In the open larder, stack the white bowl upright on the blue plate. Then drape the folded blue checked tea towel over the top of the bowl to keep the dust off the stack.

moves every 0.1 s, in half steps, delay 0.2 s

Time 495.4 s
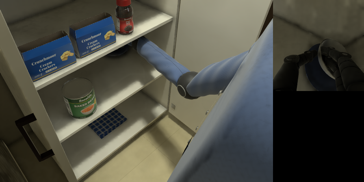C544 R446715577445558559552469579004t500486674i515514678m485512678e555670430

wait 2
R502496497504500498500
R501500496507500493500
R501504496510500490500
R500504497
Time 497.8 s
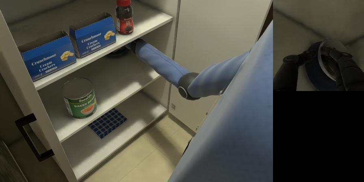C544 R447718577447558562551463578011t500482675i515516678m485515678e556671430

Rt500494501
hold
R500492497
R503476495t500499500
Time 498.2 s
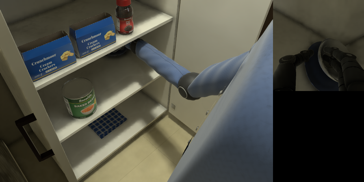C544 R446719577447558562551463578030t500473676i515526678m485525678e556671430

R509456491t500496500i500504500m500504500
R515440486t500487500i500512500m500512500
R519436477498500503500t500482500i500517500m500518500
R531450456493496510500
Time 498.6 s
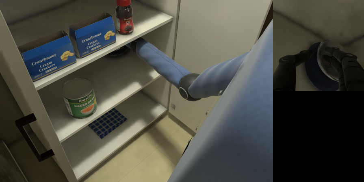C544 R447714576447558562551463578033t500472676i515527678m485527678e557672429

R543470433490494515500i500508500
R555490416487492518500e535552434
R557496410489490519500
R556502408492488514500
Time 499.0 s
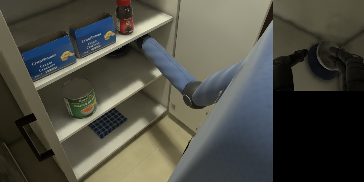C544 R455704565442557558551471581067t500454676i515543678m485544678e564682417

R554504404499486509500
R553506405507484500500
R552510404515484493500
R552512404519482487500
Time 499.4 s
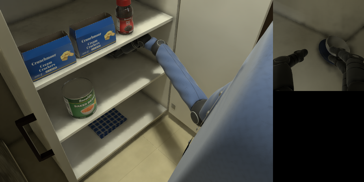C544 R467705546433554551547477585068t500454676i515544678m485544678e573692401

R550512403524480483500
R550512403527480483500
R548514402527482483500
R550514403526482481500
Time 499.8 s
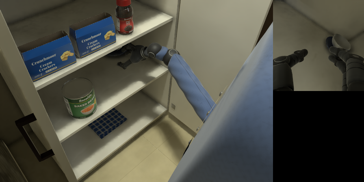C544 R477707526433553551533460585068t500454676i515544678m485544678e590699386

R550514403526482481500
R550514403527482483500
R547514403527482483500
R549512405528482481500
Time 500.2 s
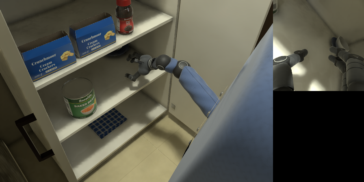C544 R488710506434553553516441579068t500454676i515544678m485544678e610702371

R549512405528482481500
R548512406527482483500
R545510414523484485500
R536508432518488488500
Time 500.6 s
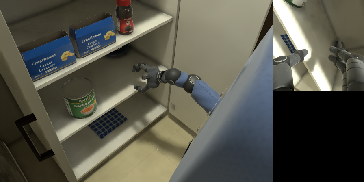C544 R497713489434552555499427568068t500454676i515544678m485544678e625701359

R524506453514490490500
R513504475
hold
hold
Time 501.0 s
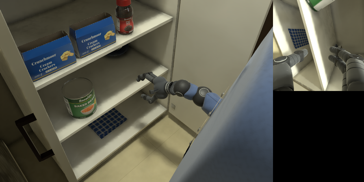C544 R505715474434550555484418556068t500454676i515544678m485544678e639698347

R498496499
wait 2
R498498499
hold
R498498499
hold
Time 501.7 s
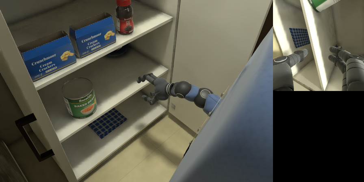C544 R505716474433550555485418556068t500454676i515544678m485544678e639698347

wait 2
R500500497
R500508497e503510502
R498518499e503522502
R500526500e503532502
R500532500e502538501
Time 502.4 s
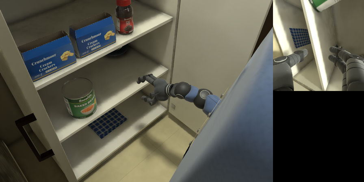C544 R504718474433550555485418556068t500454676i515544678m485544678e639700347

R501542498e501542498
R500550497e501544496
R500548497e501542498
R498544499e503542500
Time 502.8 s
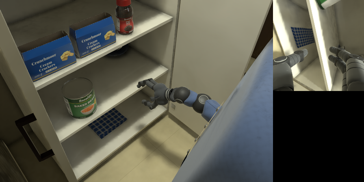C544 R505726474433550555485418556068t500454676i515544678m485544678e639706347

R500540500e502542501
R500538500e502542501
R501538498e502542501
R500540497e503542500
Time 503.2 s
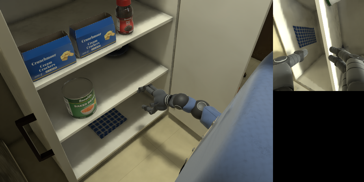C544 R504736474433550555485418556068t500454676i515544678m485544678e639715347

R500538497e503542500
R500536500e502542501
R500540500e500542500
R500540500e500542500
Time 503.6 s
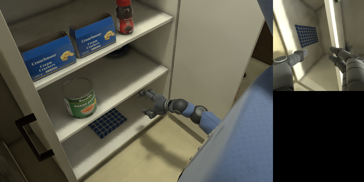C544 R504744473433550555485418556068t500454676i515544678m485544678e639724346

R498538499e502542501
R500536500e502542501
R501540498e503542500
R501538498e503542500
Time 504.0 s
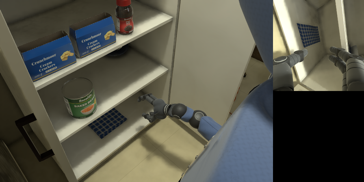C544 R504754474433550555485418556068t500454676i515544678m485544678e639735347

R500540497e503542500
R498538499e502542501
R500538500e500542500
R500538500e500542500
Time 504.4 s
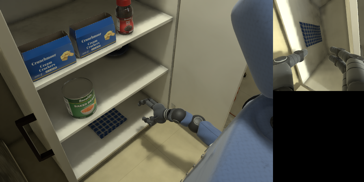C544 R504763473433550555485418556068t500454676i515544678m485544678e639744347

R498538499e502542501
R498540499e503542500
R500540500e501542498
R501538498e501542498
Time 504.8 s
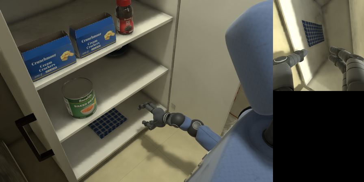C544 R504772474433550555485418556068t500454676i515544678m485544678e639752347

R501538498e503542500
R500538500e502542501
R500536500e502542501
R500528500e502542504
